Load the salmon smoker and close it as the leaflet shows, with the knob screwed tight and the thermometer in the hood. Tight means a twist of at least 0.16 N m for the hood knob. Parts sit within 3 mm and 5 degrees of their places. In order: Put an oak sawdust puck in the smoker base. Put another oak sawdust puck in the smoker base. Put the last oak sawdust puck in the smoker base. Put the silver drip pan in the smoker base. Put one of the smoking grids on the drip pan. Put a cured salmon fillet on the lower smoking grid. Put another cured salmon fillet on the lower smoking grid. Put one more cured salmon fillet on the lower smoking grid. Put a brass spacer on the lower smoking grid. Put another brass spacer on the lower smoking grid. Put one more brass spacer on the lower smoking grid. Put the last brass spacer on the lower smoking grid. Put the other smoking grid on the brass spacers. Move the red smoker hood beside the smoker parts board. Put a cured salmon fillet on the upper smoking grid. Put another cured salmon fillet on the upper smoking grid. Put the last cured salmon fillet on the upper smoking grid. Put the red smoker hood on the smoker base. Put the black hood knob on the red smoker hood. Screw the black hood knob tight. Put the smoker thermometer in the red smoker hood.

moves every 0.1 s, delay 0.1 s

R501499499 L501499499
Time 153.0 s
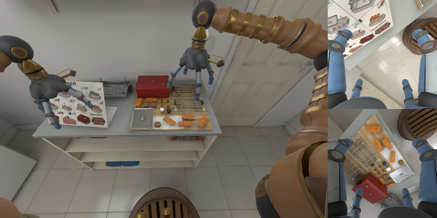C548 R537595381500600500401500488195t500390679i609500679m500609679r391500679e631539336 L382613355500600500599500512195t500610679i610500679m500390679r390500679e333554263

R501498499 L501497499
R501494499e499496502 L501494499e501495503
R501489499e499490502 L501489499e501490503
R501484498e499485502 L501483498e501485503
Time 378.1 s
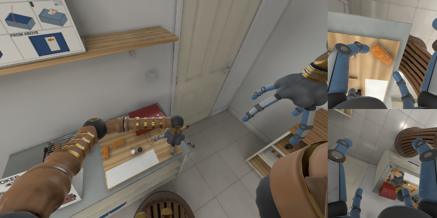C548 R611595329500600500401500488195t500390679i609500679m500609679r391500679e672552248 L520709351500600500598500481195t500641658i560500679m500360661r440500679e418626331

hold
L499506499
L499515500
L499520500
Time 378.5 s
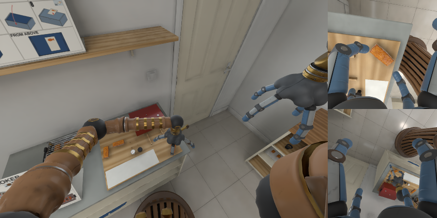C548 R611595329500600500401500488195t500390679i609500679m500609679r391500679e671553248 L520710351500600500598500481195t500641658i560500679m500360661r440500679e418627330

L499520500e505506497
L500516499e504503499
L499510499
L499505498
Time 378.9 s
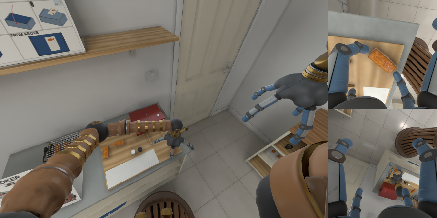C548 R611595329500600500401500488195t500390679i609500679m500609679r391500679e671552248 L520719351500600499598500481195t500641658i560500679m500360661r440500679e420629329

hold
L499499499
hold
hold
hold
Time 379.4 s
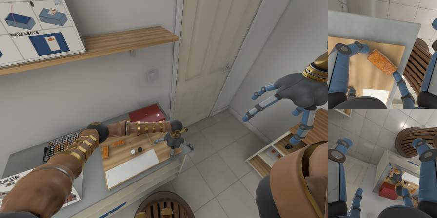C548 R611595329500600500401500488195t500390679i609500679m500609679r391500679e671552248 L520720351500600500598500481195t500641658i560500679m500360661r440500679e420630328

Li496500501r504500501
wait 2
Li496500501r504500501
Li496500501r504500501
Li495500501r505500501
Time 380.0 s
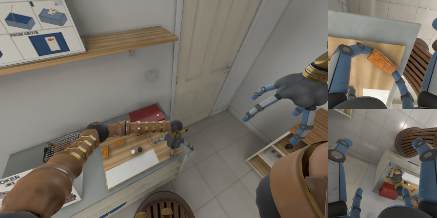C548 R611595329500600500401500488195t500390679i609500679m500609679r391500679e671552248 L520720351500600500598500481195t500641658i555500681m500360661r445500681e420630328

Li494500500r506500500
Li494500500r506500500
Li493500499r507500499
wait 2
L499487499
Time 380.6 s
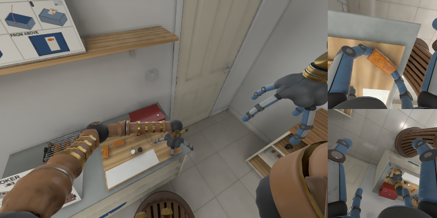C548 R611595329500600500401500488195t500390679i609500679m500609679r391500679e671552248 L520720351500600500598500481195t500641658i551500681m500360661r448500681e420630328

L497473499
L491461500500499500500e489485507
L483455499500498500500e482481507
L469459500500497500500e471483502
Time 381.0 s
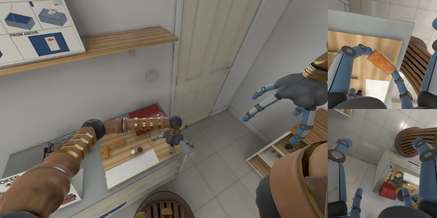C548 R611595328500600500401500488195t500390679i609500679m500609679r391500679e671552248 L518707351500600500598500482195t500641658i551500681m500360661r449500681e417627330

L457469500500496500500e463488495
L450481501499495501500e458492488
L446491500499494501500e457495483
L445496500499494500500e456495479
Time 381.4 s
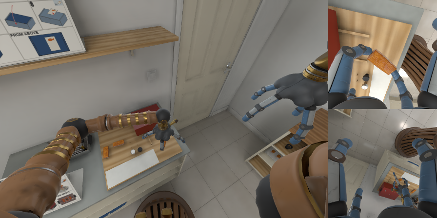C548 R611595328500600500401500488195t500390679i609500679m500609679r391500679e672553248 L496695352501600501600499490195t500641658i551500681m500360661r449500681e394620325

L445497500499494501500e457495477
L445497501499495501500e459494475
L445498500500495501500e460493473
L445497501500494501500e462491472
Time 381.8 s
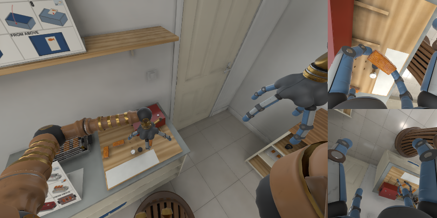C548 R612595329500600500401500488195t500390679i609500679m500609679r391500679e672553248 L475694352501600500600499497195t500641658i551500681m500360661r449500681e379619316

L444497501499494501500e464490471
L444497500499495500500e466490470
L445497500500495500500e468489469
L445497501500494501500e471489469
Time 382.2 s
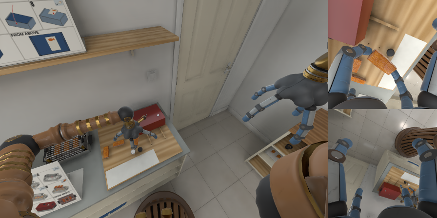C548 R612595329500600500401500488195t500390679i609500679m500609679r391500679e672553248 L450693353501600500600499506195t500641658i551500681m500360661r449500681e362615302

L445497500500494501500e475490469
L445497500500495501500e476489469
L445497501500495500500e479489469
L446497501499494500500e481489470
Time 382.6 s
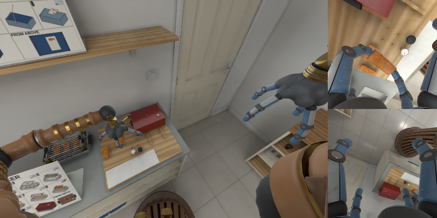C548 R612595329500600500401500488195t500390679i609500679m500609679r391500679e672553248 L423692354501600500599499515195t500641658i551500681m500360661r449500681e347609283

L445497501500494501500e483489472
L445497500500494501500e485489473
L445497500500494501500e487490474
L445497500500495501500e489490476
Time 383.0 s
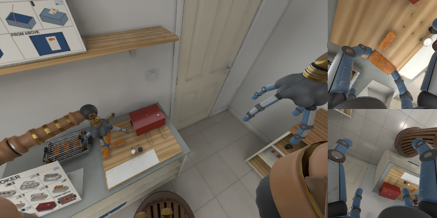C548 R612595329500600500401500488195t500390679i609500679m500609679r391500679e672553248 L402691355500600500597500523195t500641658i551500681m500360661r449500681e342605273

L446497500500495500500e491491478
L446497501500494500500e492491481
L445497501500494501500e493492483
L445497501500495501500e494492484
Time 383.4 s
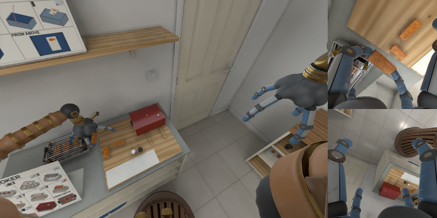C548 R612595329500600500401500488195t500390679i609500679m500609679r391500679e673553248 L378690356500600500595500531195t500641658i551500681m500360661r449500681e337601262

L446497500500495500500e496493488
L446497500500494501500e496493489
L447497501501494501500e497494493
L449501501501495501500e498496496
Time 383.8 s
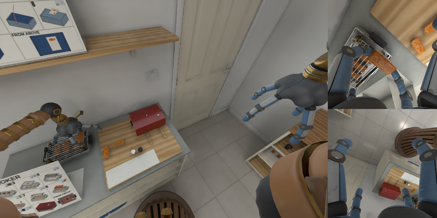C548 R612595329500600500401500488195t500390679i609500679m500609679r391500679e673553248 L350689356500600500592500540195t500641658i551500681m500360661r449500681e335597255

L455507500500495501500e500500500
L472514500
L488517500
L497511499
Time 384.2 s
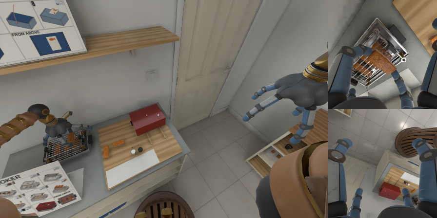C548 R612595329500600500401500488195t500390679i609500679m500609679r391500679e673553248 L337694357501600500590500544195t500641658i551500681m500360661r449500681e335598255

hold
L502499498
hold
hold
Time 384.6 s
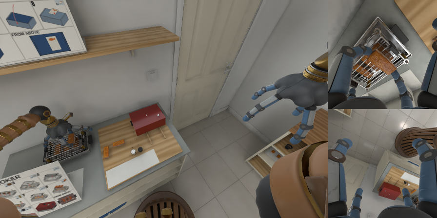C548 R612595329500600500401500488195t500390679i609500679m500609679r391500679e673553248 L336696356500600500590501544195t500641658i551500681m500360661r449500681e336600255

hold
L501500500
L502500501
hold
hold
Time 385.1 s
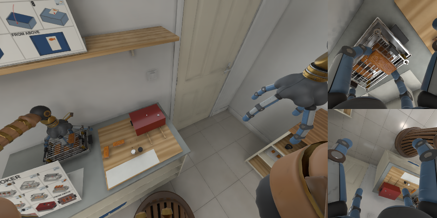C548 R612595329500600500401500488195t500390679i609500679m500609679r391500679e673553248 L337696357499600500590501544195t500641658i551500681m500360661r449500681e336600255

hold
L500503498500499499500
L500507498
L501508499
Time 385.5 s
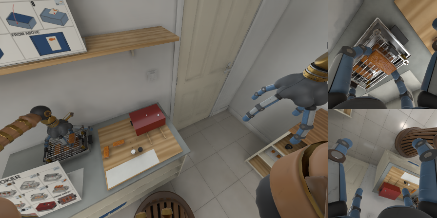C548 R612595329500600500401500488195t500390679i609500679m500609679r391500679e673553248 L337697357500600500589500545195t500641658i551500681m500360661r449500681e336601256

L500505499
L500502499
hold
hold
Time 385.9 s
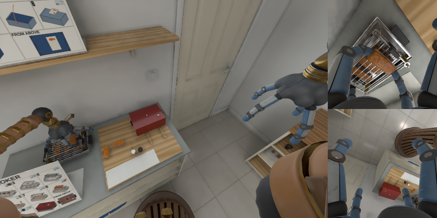C548 R612595329500600500401500488195t500390679i609500679m500609679r391500679e673553248 L337699357500600500589500545195t500641658i551500681m500360661r449500681e337602256

L500498499
L499498499
hold
hold
L500499499
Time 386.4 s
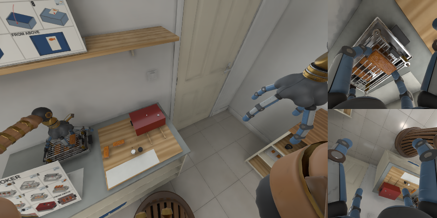C548 R612595329500600500401500488195t500390679i609500679m500609679r391500679e673553248 L337699357500600500589500545195t500641658i551500681m500360661r449500681e337602256

L500500499
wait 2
Li506500500r494500500
hold
Lr494500500
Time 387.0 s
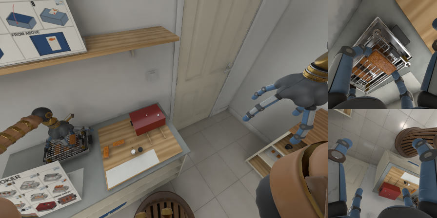C548 R612595329500600500401500488195t500390679i609500679m500609679r391500679e673553248 L337699357500600500589500545195t500641658i553500681m500360661r447500681e337602256

Li505500499r495500499
hold
Li504500499r497500499
Li502500499r499500499
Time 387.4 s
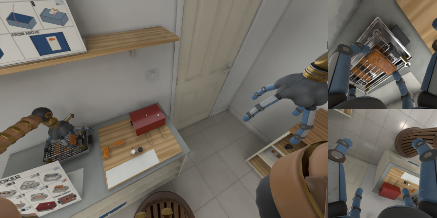C548 R612595329500600500401500488195t500390679i609500679m500609679r391500679e673553248 L337699357500600500589500545195t500641658i558500680m500360661r441500681e337602256

Li501500499
Li500500499r500500499
Lr500500499
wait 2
Le498492504
Le496483506
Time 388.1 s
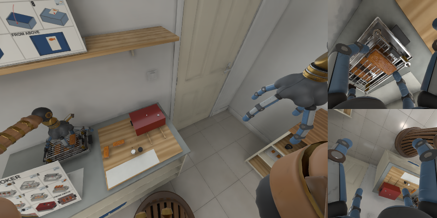C548 R612595329500600500401500488195t500390679i609500679m500609679r391500679e673553248 L337699357500600500589500545195t500641658i559500679m500360661r441500679e337602256

L500499500e495477508
Le496477509
Le497479509
Le498484507
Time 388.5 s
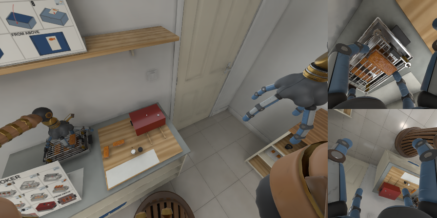C548 R612595329500600500401500488195t500390679i609500679m500609679r391500679e673553248 L337700357500600500589500545195t500641658i560500679m500360661r440500679e334591260

hold
hold
hold
hold
L501488499
